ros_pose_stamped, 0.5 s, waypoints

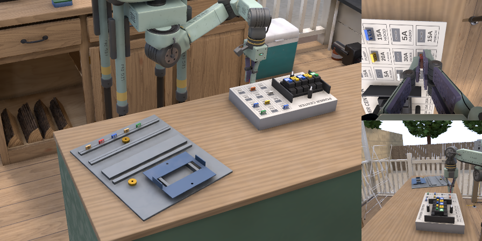R 498 251 971, 0 -1 -100, -100 -3 0, 4. Base. Camera 2031 -745 2005, -75 34 -56, 41 91 2
pose: {position: {x: 0.4977, y: 0.2510, z: 0.9708}, orientation: {x: 0.718, y: -0.696, z: 0.002, w: 0.004}}
gripper: {position: 0.0042}
base: {forward: 0.0000, left: 0.0000, turn_left: 0.000}

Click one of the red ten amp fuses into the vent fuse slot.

pose: {position: {x: 0.4994, y: 0.3081, z: 0.9434}, orientation: {x: 0.706, y: -0.709, z: 0.002, w: 0.001}}
gripper: {position: 0.0000}
base: {forward: -0.0003, left: 0.0004, turn_left: 0.000}
